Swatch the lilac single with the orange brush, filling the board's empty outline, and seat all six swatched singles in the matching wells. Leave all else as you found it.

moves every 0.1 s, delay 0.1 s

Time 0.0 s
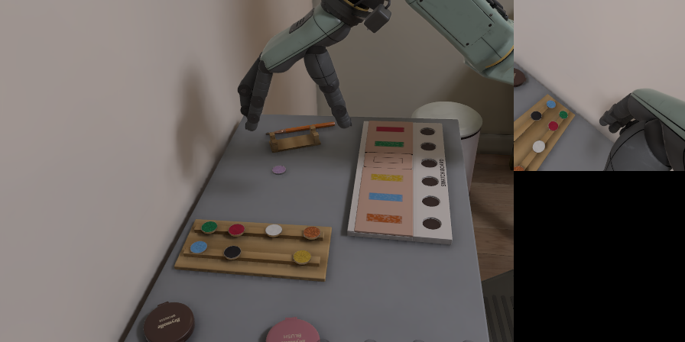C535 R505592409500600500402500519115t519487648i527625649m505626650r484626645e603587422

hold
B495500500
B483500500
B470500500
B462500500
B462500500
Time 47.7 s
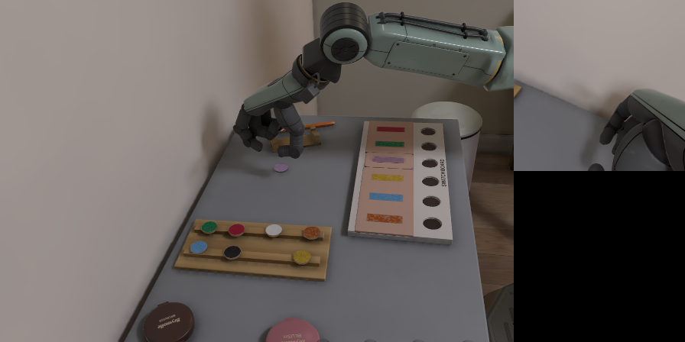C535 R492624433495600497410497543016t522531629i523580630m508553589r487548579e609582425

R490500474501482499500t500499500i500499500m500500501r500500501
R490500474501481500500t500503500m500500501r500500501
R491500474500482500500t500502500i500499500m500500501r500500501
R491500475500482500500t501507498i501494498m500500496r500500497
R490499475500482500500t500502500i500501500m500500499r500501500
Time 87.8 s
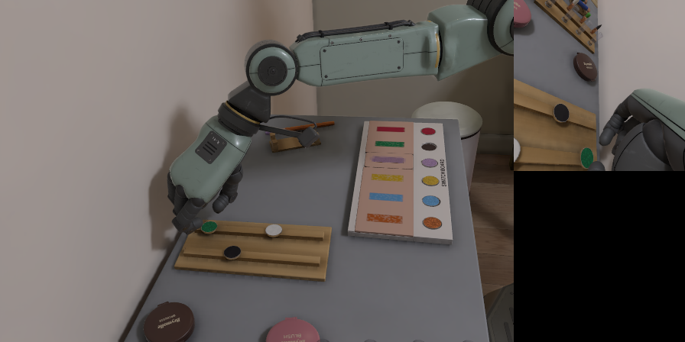C535 R466628398475594523432500426013t523533629i523579631m508552589r487548579e582563418

hold
hold
R500505500
R500510500
R500511500
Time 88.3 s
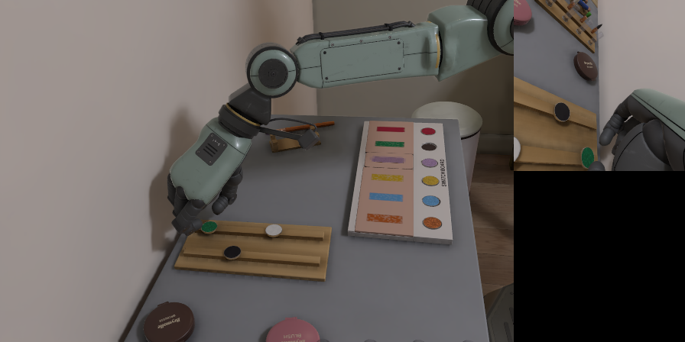C535 R466630398475594523432500426013t523533629i523579631m508552589r487548579e582563418

R499508500
R500504500
hold
hold
R500500500
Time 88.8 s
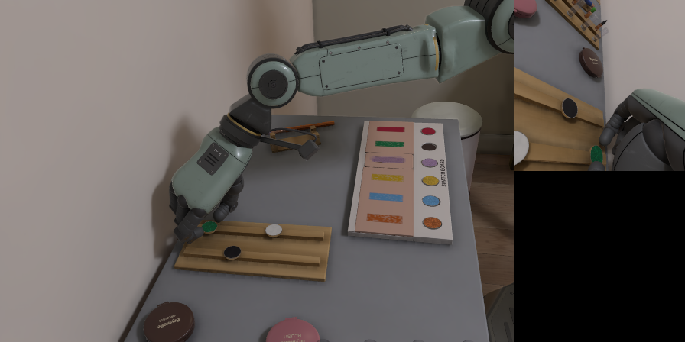C535 R466632398475594523432500426013t523533629i523579631m508552589r487548579e581563418

Rt500501500i500499500
Rt500504500i501495500
Rt500505500i501494500
Ri501494500
Rt500501500i500497500
Rt500500499i500498498
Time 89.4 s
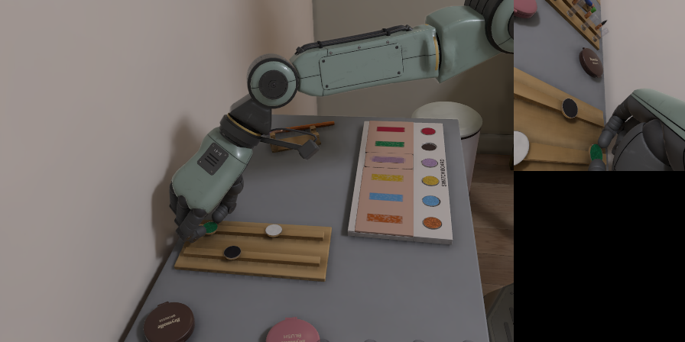C535 R466632398475594523432500426008t522536629i524574632m508552589r487548579e581563418

Rt500502498i500496497m500500497r500500497
R500497500m500500496r500500496
R501493500t501504498i501496498
R506489503500499500500t500504498m500500496r500500497
R514487507500498500500m500500496r500500497
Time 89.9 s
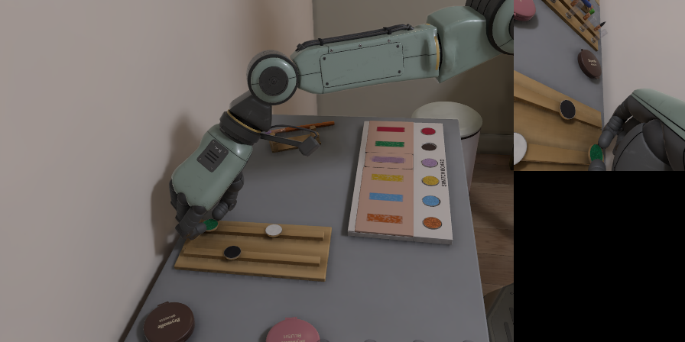C535 R467629399475594523433500426008t523536629i524574631m508552584r487548575e583564419

R525490512500497500500m500500496r500500497
R534495517500496500500m500500496r500501497
R540499520500496500500
R544500521500495499500
R547501522500495499500m500501498r500501498
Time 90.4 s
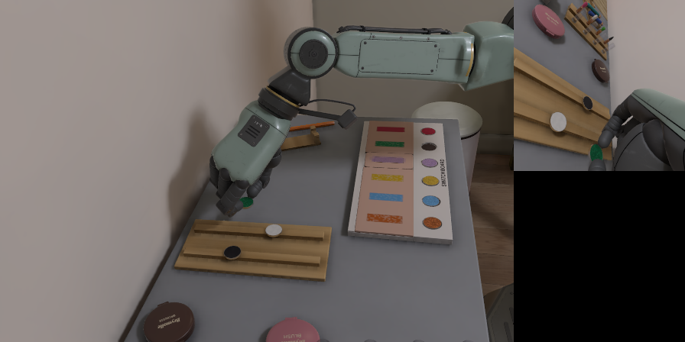C535 R488626408472594520440499420008t522536629i524574631m508552579r487549571e602578424

R547501523500495499500
R547501523501495499500
R547501523501495499500
R548501523500495499500
R547501523500495499500
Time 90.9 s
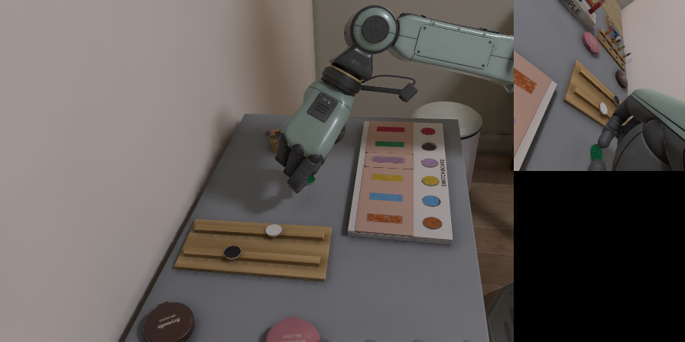C535 R512626419470594518447499415009t522536629i524574631m508553578r487550569e625588428

R547501523500495499500
R547501522500495499500
R547501522500495499500
R547501523501495499500
R547501523501495499500
